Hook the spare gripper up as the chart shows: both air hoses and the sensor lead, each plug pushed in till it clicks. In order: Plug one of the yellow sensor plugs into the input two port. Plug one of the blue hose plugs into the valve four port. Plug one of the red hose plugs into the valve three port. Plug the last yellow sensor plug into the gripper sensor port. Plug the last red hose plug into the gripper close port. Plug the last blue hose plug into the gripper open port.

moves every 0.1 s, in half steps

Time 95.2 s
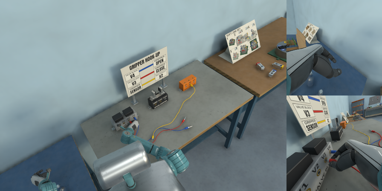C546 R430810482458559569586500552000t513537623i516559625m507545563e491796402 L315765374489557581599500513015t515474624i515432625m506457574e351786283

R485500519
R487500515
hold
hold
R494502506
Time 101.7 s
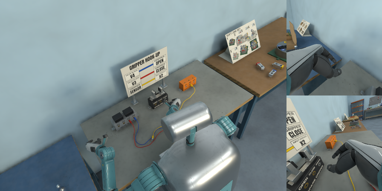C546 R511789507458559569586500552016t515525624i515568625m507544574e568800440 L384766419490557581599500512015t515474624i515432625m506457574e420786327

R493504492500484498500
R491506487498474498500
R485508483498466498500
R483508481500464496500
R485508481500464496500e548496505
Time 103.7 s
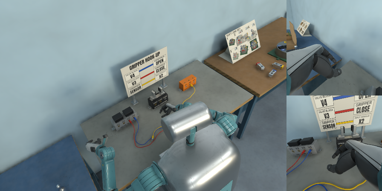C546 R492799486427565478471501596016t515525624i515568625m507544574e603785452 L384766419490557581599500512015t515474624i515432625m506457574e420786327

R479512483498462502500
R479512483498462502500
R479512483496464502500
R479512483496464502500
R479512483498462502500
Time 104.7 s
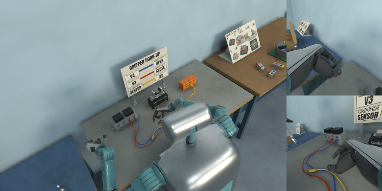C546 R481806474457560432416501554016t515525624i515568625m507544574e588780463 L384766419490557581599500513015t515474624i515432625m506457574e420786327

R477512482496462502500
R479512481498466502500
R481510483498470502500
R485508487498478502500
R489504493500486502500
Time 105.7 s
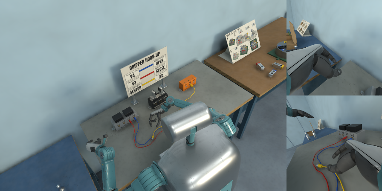C546 R476809469480557420403500524016t515525624i515568625m507544574e570780464 L384766419490557581599500512015t515474624i515432625m506457574e420786327

R492532471
R491540463500498500500
R492538467
R494534476
R497526486
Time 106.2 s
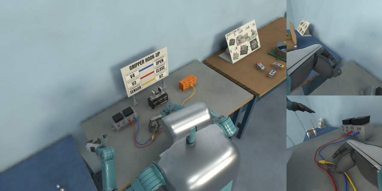C546 R474818461481557420403500524016t515525624i515568625m507544574e569785460 L384766419490557581599500512015t515474624i515432625m506457574e420786327

R497514486e502502500
R495506482
R495502482
R497500480
R497500480i500499500
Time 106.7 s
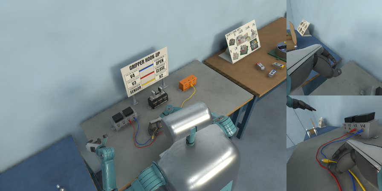C546 R473820456481557420403500524016t515526624i515568625m507544574e570786459 L384766419490557581599500512015t515474624i515432625m506457574e420786327

R495502480t500504499i501495499
R495502482t500500501i500499500
R497504484i500501500
Rt499498501
R500504496
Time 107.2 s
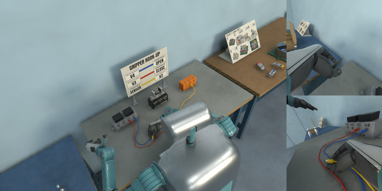C546 R472820452480557420403500524014t516527625i515567625m507544574e571787458 L384766419490557581599500512015t515474624i515432625m506457574e420786327

hold
Rt498498500
Rt498503500i499499501
R500504496502500502500t499506500i500497501
R500506496502500504500i500496500
R502508496502500506500t499506500i500494500
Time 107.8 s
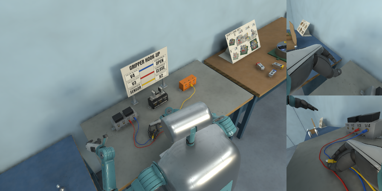C546 R472820452479557421403498524009t517530625i516565626m507544574e571787458 L384766419490557581599500512015t515474624i515432625m506457574e420786327

R502508498502500506500t498505500i500493500
Rt497505500
R502508500500500502500t498506499i501492499
Rt497502499i501491499
Rt498505498i501494498
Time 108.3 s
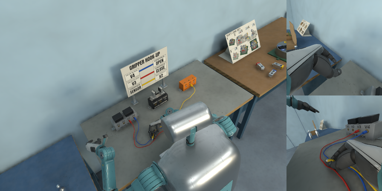C546 R472820452477557421403494524003t518534625i516560627m507544574e572788457 L384766419490557581599500512015t515474624i515432625m506457574e420786327

Rt498511497i502488496m500500499
Rt499518494i503483493m500500497
Rt499519494i503481493
Rm500500497
Rm500500497
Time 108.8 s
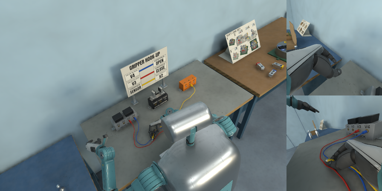C546 R472820452477557421403494524001t519535625i517558626m507544571e572788457 L384766419490557581599500512015t515474624i515432625m506457574e420786327

Rm500500497
hold
R500498498m500500497
R500486498
R500468500
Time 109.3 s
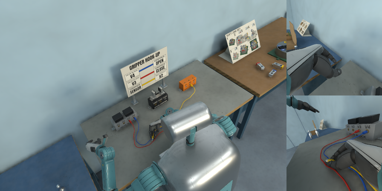C546 R472819452477557421403494524000t518536625i517558626m507544566e572788457 L384766419490557581599500512015t515474624i515432625m506457574e420786327

R502454502t499513496i501486495m500500497
R509444509500498500500t498509498i500490497
R519442519t499509497m500501498
R534448532
R545454539
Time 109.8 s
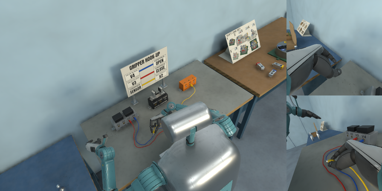C546 R476806456478558421403494523002t516535625i516559626m507545564e577783462 L384766419490557581599500512015t515474624i515432625m506457574e420786327

R543464537
R532474530
R517486515
hold
R500500500
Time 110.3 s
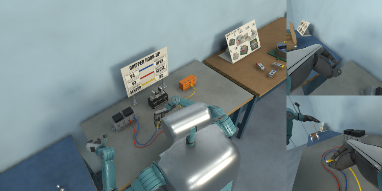C546 R483800462478557421403495523002t516535625i516559626m507545563e582780464 L384766419490557581599500512015t515474624i515432625m506457574e420786327

hold
R500500500500502500500
R502502504500510500500
R507502510500520500500
R511504515498528498500e546496493
R513504517498534498500
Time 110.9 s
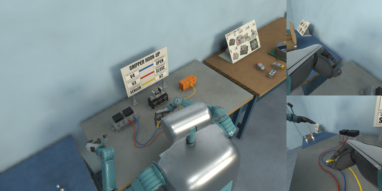C546 R484800464468557424407495536002t516535625i516559626m507545564e588780463 L384766419490557581599500512015t515474624i515432625m506457574e420786327

R513506515498538498500
R511506515500538500500
R511506517500538500500
R511506517498538498500
R511504515498536498500
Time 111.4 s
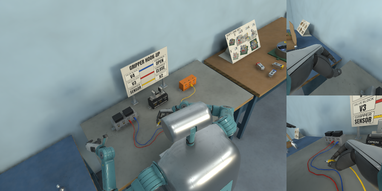C546 R486801469446557438423497563002t516535625i516559626m507545563e601778460 L384766419490557581599500512015t515474624i515432625m506457574e420786327

R511504513498536500500
R511506511498538500500
R509506513498538498500
R509504513500536498500
R509506515500538500500t501511497i502488496
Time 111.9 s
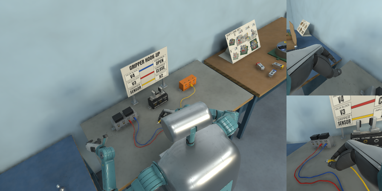C546 R488803474428557461451499587002t516535625i516559626m507545563e605784452 L384766419490557581599500512015t515474624i515432625m506457574e420786327

R509508515500538500500t501513496i502486495
R509508513500538498500t502515496i503485495m500500499
R507508514500538498500t502516495i503484494
R507508514500538500500t502518494i503482493
R507508514500538500500
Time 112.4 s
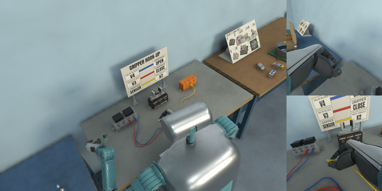C546 R490804478419557485481499598001t516535625i516558626m507545563e600797436 L384766419490557581599500512015t515474624i515432625m506457574e420786327

R507508514500538498500
R507510514500538498500
R505510512500538500500
R505510512500538500500e446526450
R505510514500538498500e447520458
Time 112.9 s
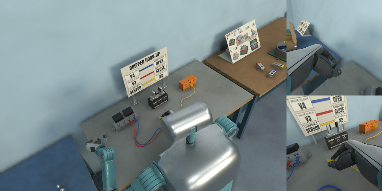C546 R493807484419557517520500598001t516535625i516558626m507545563e588806421 L384766419490557581599500512015t515474624i515432625m506457574e420786327

R503512514500538498500e456512475
R503512512500538500500e466504496
R505512512500538500500t502516494i503484494e471500512
R505512514500538500500t501511496i502489496e469498518
R503512514500536498500t501509497i502490497e466496525
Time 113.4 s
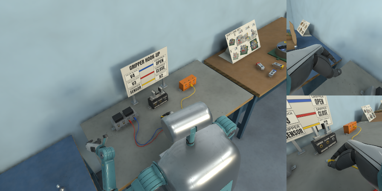C546 R494810488430557543553500585001t517535625i516558626m507545563e578808420 L384766419490557581599500513015t515474624i515432625m506457574e420786327

R503512514500536498500e464494531
R503514514500538500500i501490497m500500501e462492533
R505518514500536500500e462490531
R503524512500528500500e469494516
R503530508500518500500e480498501
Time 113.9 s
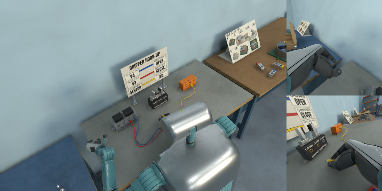C546 R496814492446557562576500565002t517535625i516558626m507545563e569806427 L384766419490557581599500513015t515474624i515432625m506457574e420786328

R500530502
R500526500
R500518500
hold
hold
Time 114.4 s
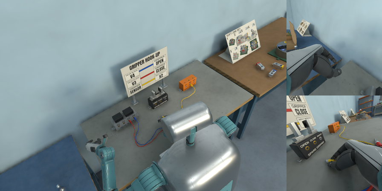C546 R496820493450557565579500561002t517535625i516558626m507545563e568806426 L384766419490557581599500512015t515474624i515432625m506457574e420786327

Rt500508498i501492498
Rt500503499i500497499
Rt500499500i500501500
Rt500499500i500502500
Rt500498500i500502500
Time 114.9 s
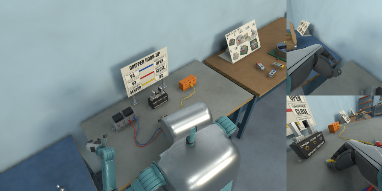C546 R496820493450557565579500561004t517533625i516559626m507545564e568806426 L384766419490557581599500512015t515474624i515432625m506457574e420786327

Rt500498500i499503500
Rt500495500i499507500m500499502
Rt499491499i499512499m500500502
Rt499493499i499512499m500498505
Ri499510499m500498505
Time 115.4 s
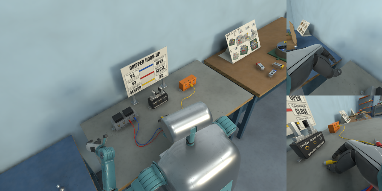C546 R496820493450557565579500561016t516526624i515568625m507544566e568806426 L384766419490557581599500512015t515474624i515432625m506457574e420786327

Rm499499507
Rt499501500m499500506
Ri500499501
Ri500498501
R502498500i500497501m500501501
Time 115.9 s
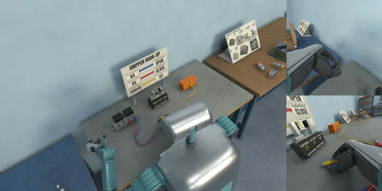C546 R496820493450557565579500561017t516525624i515571625m506543574e568806426 L384766419490557581599500512015t515474624i515432625m506457574e420786327

R502482498i500499500
R506462500t500508499i501493499m500501499
R521444509500496500500t501514497i502487497m500500497
R539436519500492500500t500499500i500499500m500500501
R554430530500488500500i499503501m500500501e553488534
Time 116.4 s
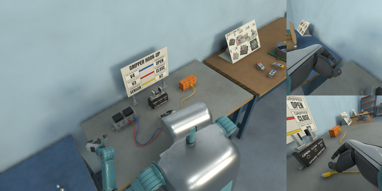C546 R502807495447557562576501564007t516532623i516564624m506543573e572806428 L384766419490557581599500512015t515474624i515432625m506457574e420786327

R565428537500486500500m500500502e565482541
R569426541500486500500e567478541
R569426541500486500500e567474539
R567426541502484500500e567468539
R569426541502484500500e569464537
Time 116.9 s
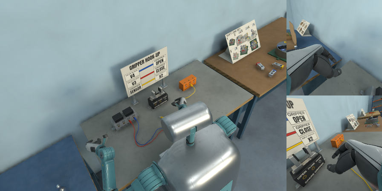C546 R520788506439557554567500575015t515526624i515568626m506543574e590799439 L384766419490557581599500512015t515474624i515432625m506457574e420786327

R569426539500486500500e567460535
R569426539500486500500e566454531
R565428539500486500500e564452528
R561434536500486500500
R548448529500488500500
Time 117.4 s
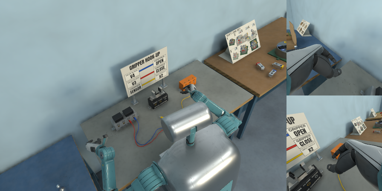C546 R537769516432557546556500583015t515526624i515568626m506543574e607787447 L384766419490557581599500512015t515474624i515432625m506457574e420786327

R535464520500492500500
R519482511
hold
R500500500
hold
hold
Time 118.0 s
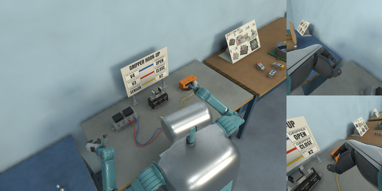C546 R541765518431557544554500584015t515526624i515568626m506543574e611784448 L384766419490557581599500512015t515474624i515432625m506457574e420786327

B500496500
B500489500
B500481500
B500473500
B500465501
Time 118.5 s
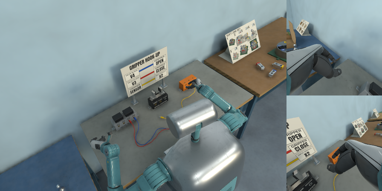C546 R549765523431557544554500584015t515526624i515568626m506543574e617784452 L392766424490557581599500512015t515474624i515432625m506457574e427786332

B500459501
B501453500
B501447500
B500442501
B500439501
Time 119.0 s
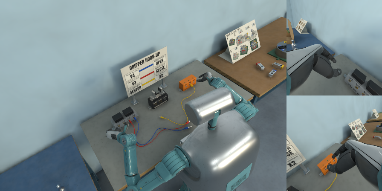C546 R572765539431557544554500584015t515526624i515568626m506543574e640784467 L416766440489557581599500513015t515474624i515432625m506457574e450786346

B500436501
B501433501
B501431501
B501430501
B500430501
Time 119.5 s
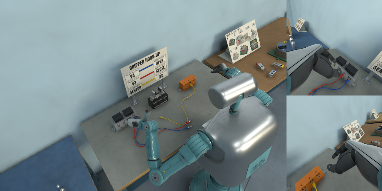C546 R604765560431557544554500584015t515526624i515568626m506543574e671784488 L448766460489557581599500513015t515474624i515432625m506457574e481786366

B500432500
B500434500
B500437501
B501441501
B501446501
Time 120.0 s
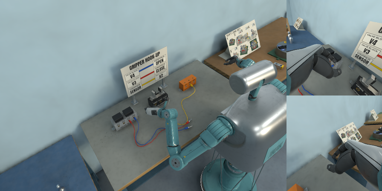C546 R633765579431557544553500585015t515526624i515568626m506543574e701784508 L477766479489557581599500513015t515474624i515432625m506457574e511786386

B500451501
B500456500
B500463500
B500470500
B500478500
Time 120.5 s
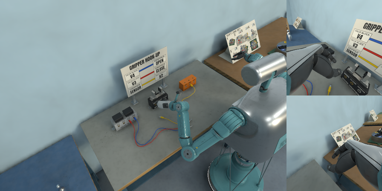C546 R651765591431557544553500585015t515526624i515568626m506543574e720784521 L495766490489557581599500514015t515474624i515432625m506457574e531786398

B500485500
B500493500
hold
hold
L502512498500492500500
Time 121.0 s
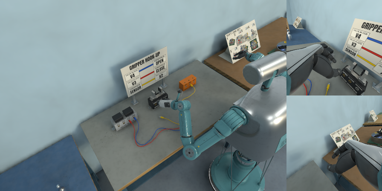C546 R652765592431557544553500585015t515526624i515568626m506543574e723784523 L496766491488557581599500514015t515474624i515432625m506457574e534786400

L510524499500484500500
L514536497500476500500
L514544495500470500500
L516550497500468500500
L518552497500468500500e534530526
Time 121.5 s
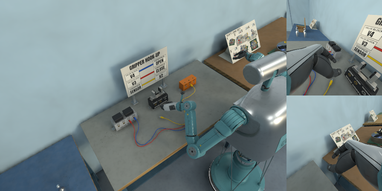C546 R653765592431557544553500585015t515526624i515568626m506543574e723784523 L500777490469557576592500538015t515474624i515432625m506457574e541793405

L518552497500466500500e534526526
L518552497500466500500
L518552497500466498500
L516552497500466498500
L516550499498466500500e547526539
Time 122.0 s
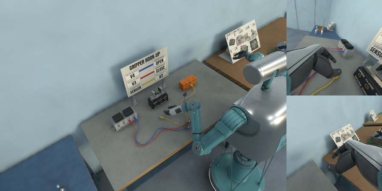C546 R653765592431557544553500585015t515526624i515568626m506543574e724784523 L503791489447557562576499565015t515474624i515432625m506457574e552801412

L516550497498466500500e559528542
L516552497500466500500e565524541
L516552499500466500500e557516538
L516550499500468500500
L514546497500470500500e541506535
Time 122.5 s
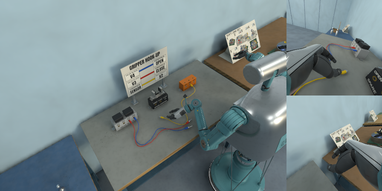C546 R653765592431557544553500585015t515526624i515568626m506543574e724784523 L507805487430557543552500585015t515474624i515432625m506457574e566806423

L510536499500476500500e534504530
L508524499500482500500
L504512498
hold
L500500500
hold
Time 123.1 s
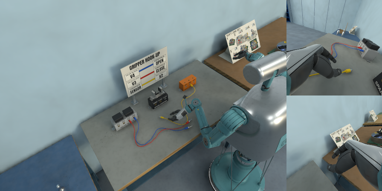C546 R653765592431557544553500585015t515526624i515568626m506543574e724784523 L508809487426557535543500590015t515474624i515432625m506457574e571806427

hold
hold
hold
L502500502
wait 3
L479508510500498500500
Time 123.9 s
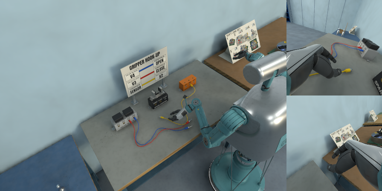C546 R653765592431557544553500585015t515526624i515568626m506543574e724784523 L508809487426557535543500590015t515474624i515432625m506457574e571806428

L457518521
L446524526
L446526528
L453528521
L467532516
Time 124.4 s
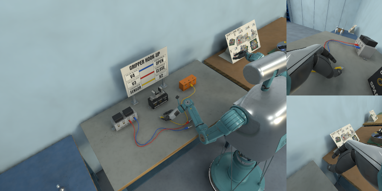C546 R653765592431557544553500585015t515526624i515568626m506543574e724784523 L495816494426557535542500591015t515474624i515432625m506457574e566803434

L484530507
L496522502
L500512500
L500504500498500500500
hold
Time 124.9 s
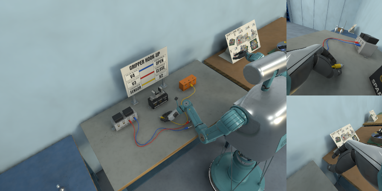C546 R653765592431557544553500585015t515526624i515568626m506543574e724784523 L493820494426557534542501591015t516474624i515432625m506457574e566803435

Lt500495499i501505499m500500499
Lt500491498i501509498m500500497
L500502500498500500500t500485496i502514496
L500502500494500502500i501512497m500500497
L500502502492500503500t500491498i501508498m500500497
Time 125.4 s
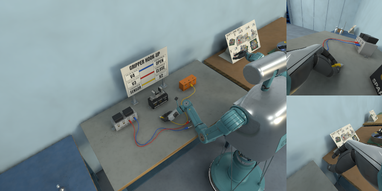C546 R653765592431557544553500585015t515526624i515568626m506543574e724784523 L494820494425558533542504591001t517465622i516441623m506457570e566803435

L500504502494500502500t499497500i500503500m500500497
L500504500496500502500t500495499i501505499m500500497
Lt499494499i501507498m500500497
Lt499493498i501509497m500500497
Lm500500497
